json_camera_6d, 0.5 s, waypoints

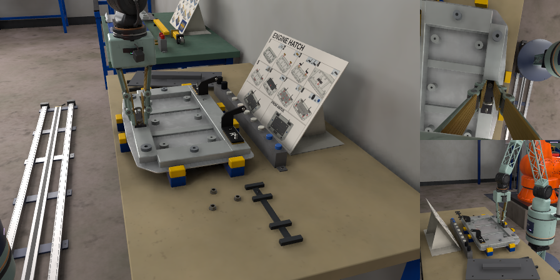R -214 -73 1102, 0 88 48, -96 14 -25, 22. Camera 558, 0 -88 -48
{"arm": {"position": [-0.214, -0.073, 1.102], "rotation": [0.281, 0.462, -0.841, -0.960, 0.138, -0.245], "gripper": 0.022}}

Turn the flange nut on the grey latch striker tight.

{"arm": {"position": [-0.219, -0.076, 1.112], "rotation": [0.281, 0.463, -0.840, -0.960, 0.139, -0.244], "gripper": 0.022}}
